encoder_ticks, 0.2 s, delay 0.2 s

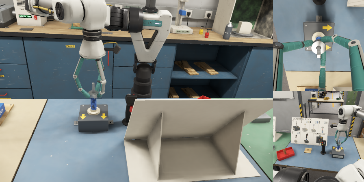R joints 118 55 -106 93 -77 93 -118, 544 -272 136, 0 0 -100, 90 -44 0, 31, tips 0 -21 197, 22 -1 197, -8 20 197. Torso joints 290. Base. Camera 1224 -207 526, -87 12 -48, 9 99 8
3391,2678,843,3101,1170,3105,705,31,0,-21,197,22,-1,197,-8,20,197,290,0,0,2048

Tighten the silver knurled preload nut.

3392,2680,844,3100,1171,3107,765,35,0,13,183,-28,-2,177,16,-27,175,290,0,0,2048
